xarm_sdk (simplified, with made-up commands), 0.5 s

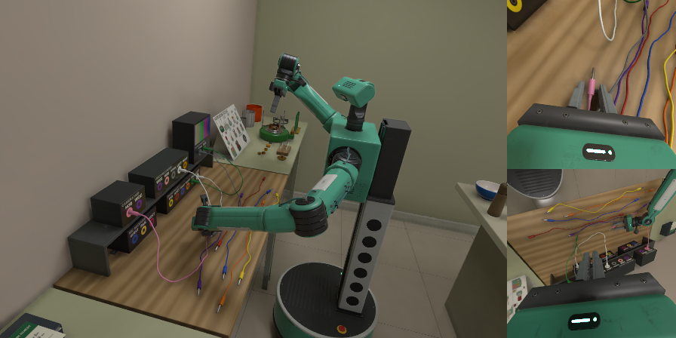R 410 92 452, 15 34 -93, 0 94 35, 5. L 563 438 18, 21 -68 -70, -95 -30 0, 29. Base. Camera 170 1435 785, 20 -89 -42, -96 -26 8
right.set_servo_cartesian([410.0, 91.7, 452.4, 159.6, 8.0, 176.8])
right.set_gripper_position(41)
left.set_servo_cartesian([562.7, 438.0, 18.4, -179.8, -45.3, -72.6])
left.set_gripper_position(220)
base.move(0.0, 0.0, 0.0)

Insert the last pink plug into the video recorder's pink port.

right.set_servo_cartesian([409.7, 91.7, 452.5, 159.6, 8.0, 176.8])
right.set_gripper_position(59)
left.set_servo_cartesian([563.4, 436.5, 15.4, -179.8, -45.3, -72.7])
left.set_gripper_position(0)
